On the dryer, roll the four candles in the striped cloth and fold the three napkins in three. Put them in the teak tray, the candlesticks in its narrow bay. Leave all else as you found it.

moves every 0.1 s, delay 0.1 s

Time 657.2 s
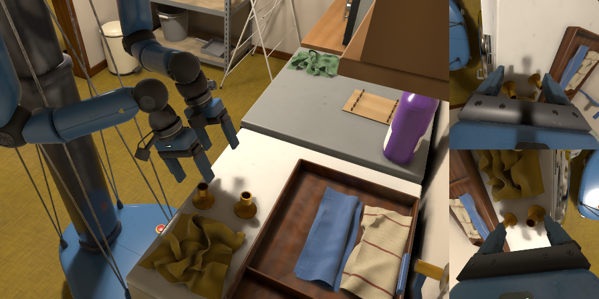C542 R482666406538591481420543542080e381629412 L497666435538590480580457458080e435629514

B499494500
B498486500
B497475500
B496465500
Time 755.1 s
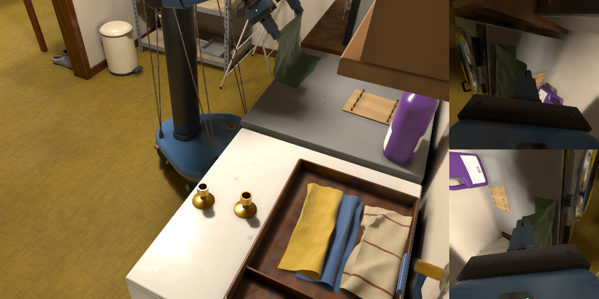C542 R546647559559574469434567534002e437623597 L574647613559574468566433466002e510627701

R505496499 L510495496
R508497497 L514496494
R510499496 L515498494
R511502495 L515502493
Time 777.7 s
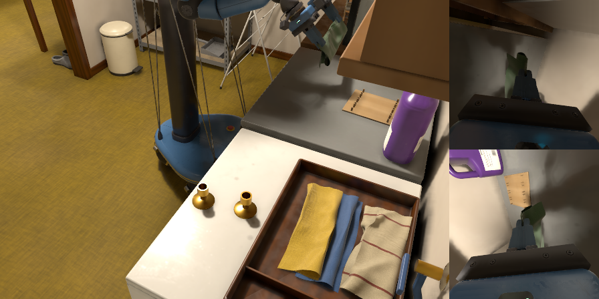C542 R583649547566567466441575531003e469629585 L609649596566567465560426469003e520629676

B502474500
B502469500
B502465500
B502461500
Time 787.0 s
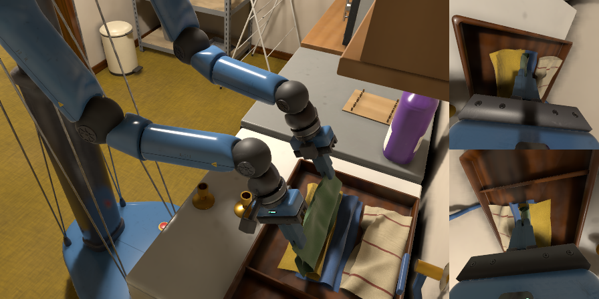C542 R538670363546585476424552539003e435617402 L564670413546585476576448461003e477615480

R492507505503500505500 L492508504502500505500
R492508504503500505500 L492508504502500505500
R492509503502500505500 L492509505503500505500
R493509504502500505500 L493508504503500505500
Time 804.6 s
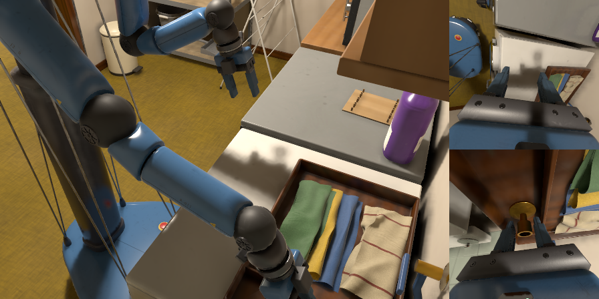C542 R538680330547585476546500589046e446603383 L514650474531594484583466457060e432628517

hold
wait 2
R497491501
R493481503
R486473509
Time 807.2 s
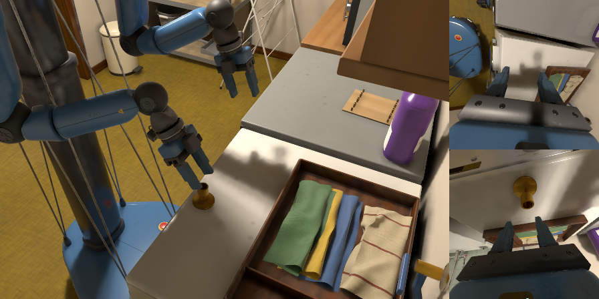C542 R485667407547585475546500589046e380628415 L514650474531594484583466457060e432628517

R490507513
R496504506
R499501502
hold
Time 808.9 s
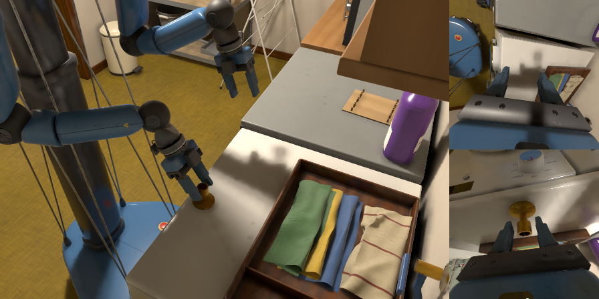C542 R485681410547585476546500589046e379628414 L514650474531594484583466457060e432628517

hold
R500500500500500500492
hold
hold
R500499500500500500492
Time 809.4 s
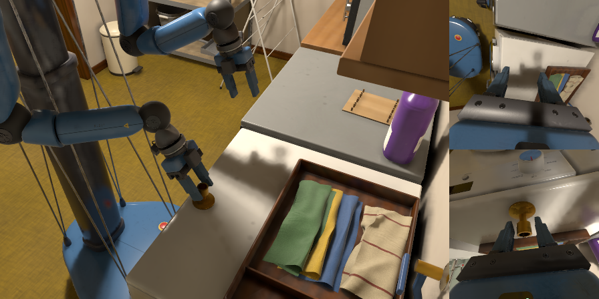C542 R485682410547585476546500589038e379628414 L514650474531594484583466457060e432628517

hold
R500500500500500500492
hold
hold
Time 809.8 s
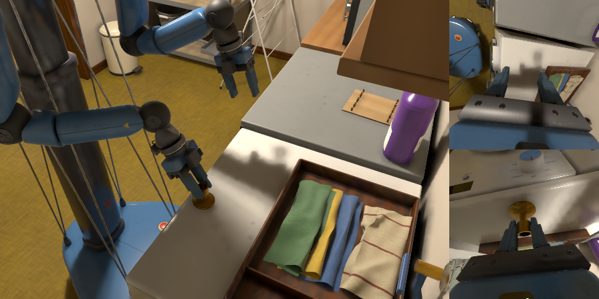C542 R486681410547585476546500589028e379628414 L514650474531594484583466457060e432628517

hold
R500500500500500500492
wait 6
R500491499
R501482496
R503475491
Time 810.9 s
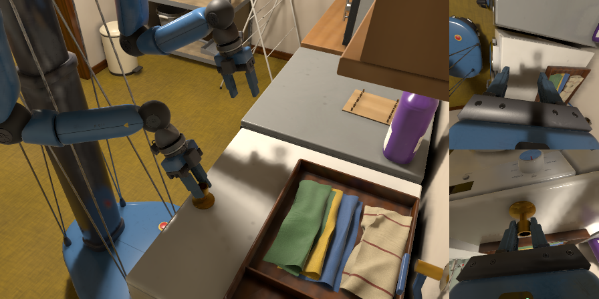C542 R485680410547585476546500589028e379628414 L514650474531594484583466457060e432628517

R505472486
R507474476
R509478467
R511482460
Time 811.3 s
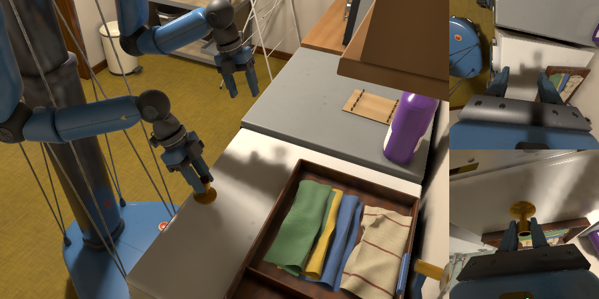C542 R487669403547585476546500589028e381628416 L514650474531594484583466457060e432628517

R513487457
R514492458
R516496460
R518498461
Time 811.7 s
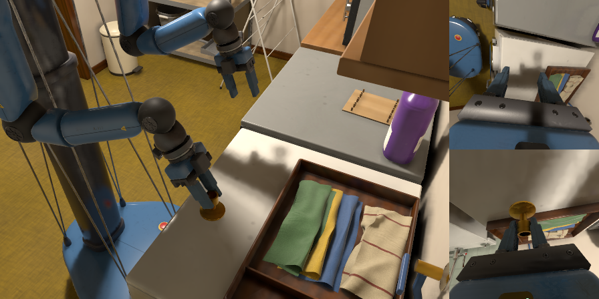C542 R493663385547585476546499589028e389629416 L514650474531594484583466457060e432628517

R519499462
R520499462
R520499462
R521498462
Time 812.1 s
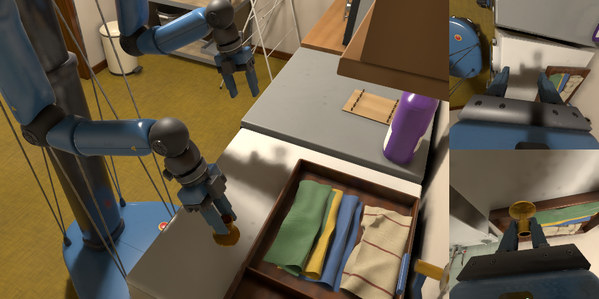C542 R501663368547585476546500589028e401628412 L514650474531594484583466457060e432628517

R522498463
R523499465
R522500467
R520504472
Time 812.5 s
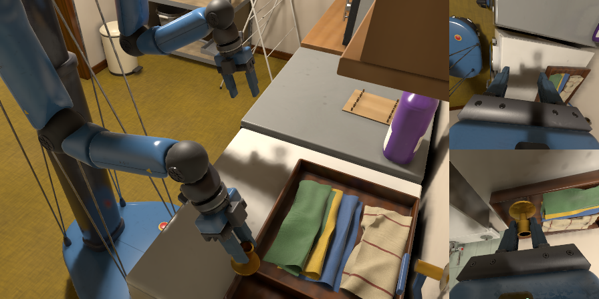C542 R511663351547585476546500589028e414625403 L514650474531594484583466457060e432628517

R517508478
R512509485
R508507491
R503503496
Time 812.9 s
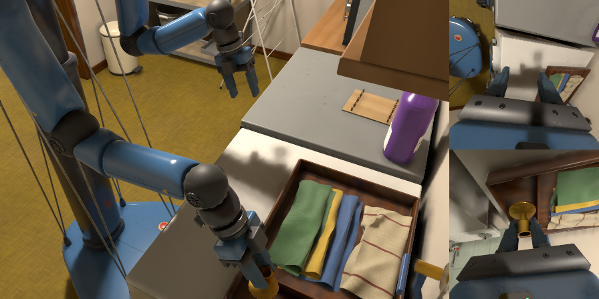C542 R519666341547585476546500589028e423621397 L514650474531594484583466457060e432628517

hold
hold
hold
R500503500
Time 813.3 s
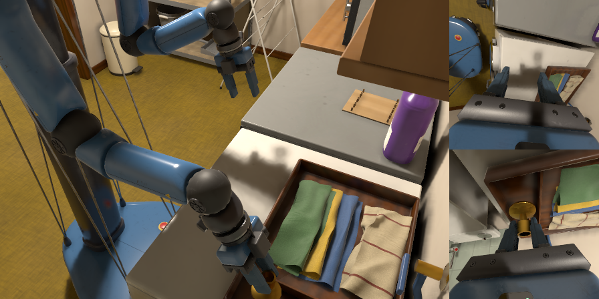C542 R520667340547585476546500589028e424621396 L514650474531594484583466457060e432628517

R501506500
R501509500
R500511501
R499513501
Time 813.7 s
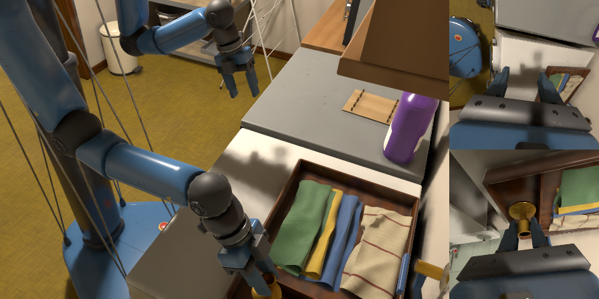C542 R520670340547585476546500589028e424621396 L514650474531594484583466457060e432628517

R500514500
R500513500
R500510500
R500507500
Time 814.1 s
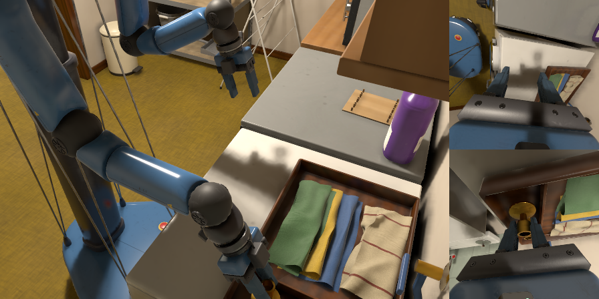C542 R520676340547585476546500589028e424621396 L514650474531594484583466457060e432628517

R500504500
hold
hold
hold
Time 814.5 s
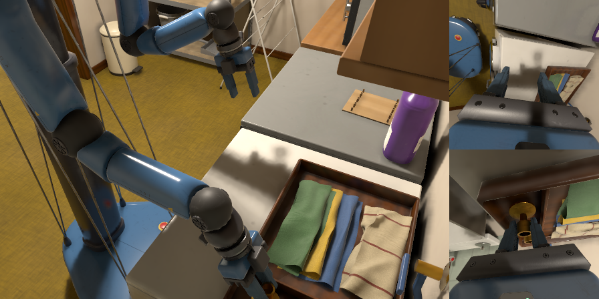C542 R520679340547585476546500589028e425620396 L514650474531594484583466457060e432628517

R499501500
hold
R500502500
R500502500
R500502501
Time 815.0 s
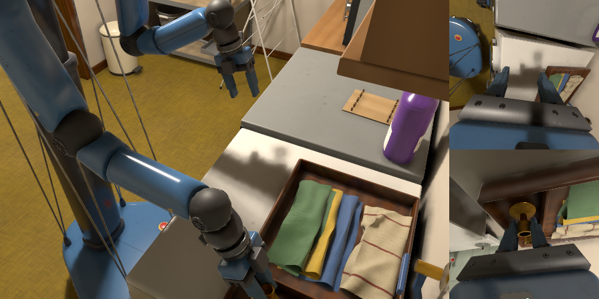C542 R520679340547585476546500589028e425620396 L514650474531594484583466457060e432628517

R500501501
R499501500
hold
hold
R500500500500500500518
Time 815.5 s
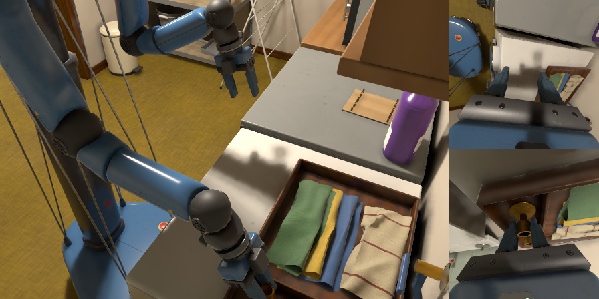C542 R520680340547585476546500589028e425620396 L514650474531594484583466457060e432628517

hold
R500499500
hold
hold
hold
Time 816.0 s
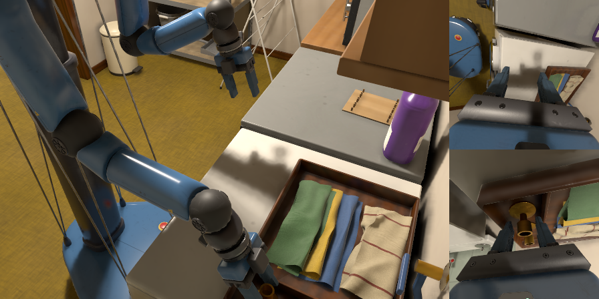C542 R520680340547585476546500589046e425620396 L514650474531594484583466457060e432628517

hold
R497491502
R493482504
R487475507
R482470510
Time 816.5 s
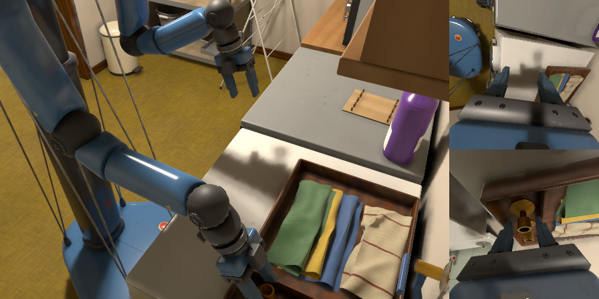C542 R519676341547585476546500589046e423621397 L514650474531594484583466457060e432628517

R477468515
R472469519
R470474521
R469480522500500501500
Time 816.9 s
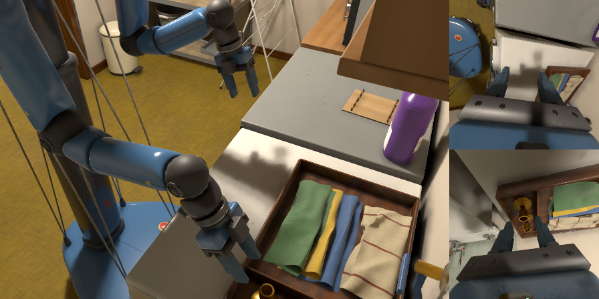C542 R509663347547585475546500589046e414625402 L514650474531594484583466457060e432628517

R468484523501500502500
R467486523
R466488524501500502500
R465490525501500502500
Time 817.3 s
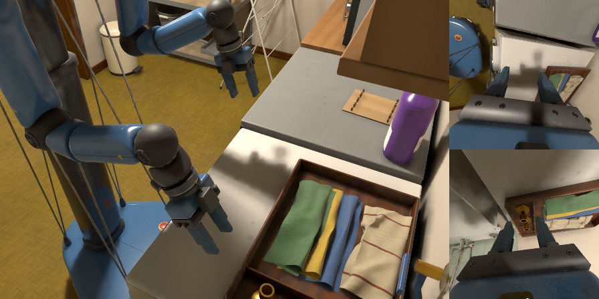C542 R495655356546586476546500589046e402628410 L514650474531594484583466457060e432628517

R464491526501500502500
R463493526501500502500
R465495524501500502500
R470497521501500502500
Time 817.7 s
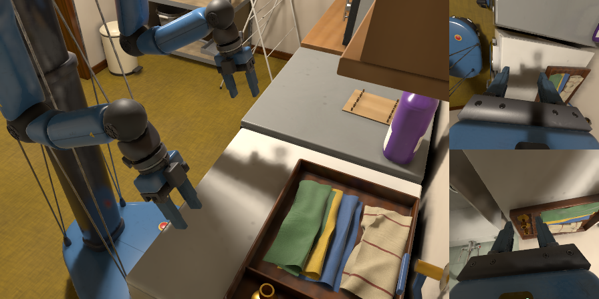C542 R479651368544587477547500589046e388629418 L514650474531594484583466457060e432628517

R478499515
R486500510501500501500
R493501505
hold
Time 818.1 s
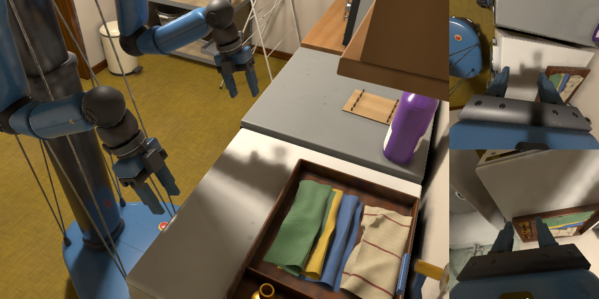C542 R469650375542588478547500588046e379628423 L514650474531594484583466457060e432628517

hold
hold
hold
hold
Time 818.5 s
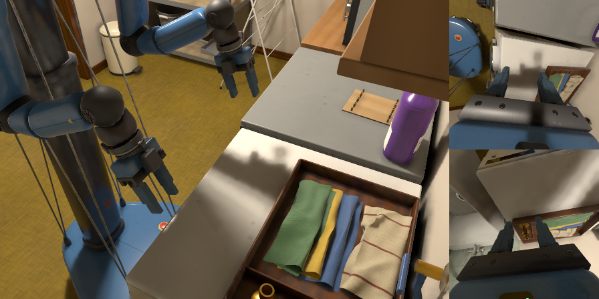C542 R468650375542588478547500589046e378628423 L514650474531594484583466457060e432628517

hold
hold
hold
hold
